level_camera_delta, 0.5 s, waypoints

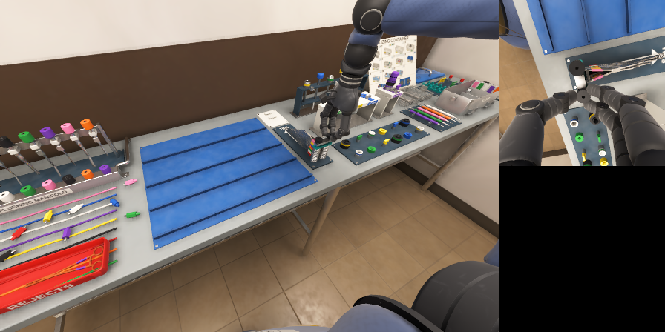R 292 418 592, 0 100 1, -18 -1 98, 12, tips 0 -19 176, 15 18 177, -15 14 178. Base. Head -14 44. Camera 538, 0 70 71, 100 0 0

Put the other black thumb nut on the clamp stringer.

R498503499500546500488t500507498i500494498m500494498 B500500500 E501500
